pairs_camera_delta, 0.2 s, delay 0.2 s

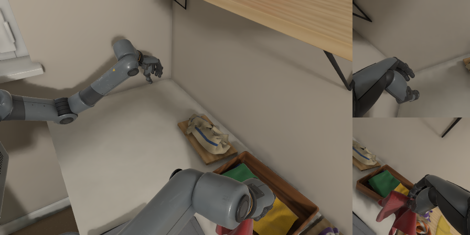R 164 216 570, 7 72 69, 81 -45 38, 0, tips 17 42 121, 24 57 124, 6 58 125, -13 52 121. L -99 -180 1081, 10 65 75, -58 65 -49, 36, tips 17 -20 124, 26 -73 125, 6 -74 124, -15 -74 121. Camera 740, 3 -77 -64

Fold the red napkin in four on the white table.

R: position x=-1 y=+20 z=+4 rotation rx=-2.2 ry=-2.2 rz=+2.5 grip=+1 thumb thumb_x=+2 thumb_y=+14 thumb_z=-6 index index_x=-1 index_y=-11 index_z=-4 middle middle_x=+0 middle_y=-5 middle_z=-3 ring ring_x=+0 ring_y=+0 ring_z=+0 | L: position x=+0 y=+0 z=+0 grip=+1 thumb thumb_x=+0 thumb_y=+0 thumb_z=+0 index index_x=+0 index_y=+0 index_z=+0 middle middle_x=+0 middle_y=+1 middle_z=+0 ring ring_x=+0 ring_y=-1 ring_z=+0
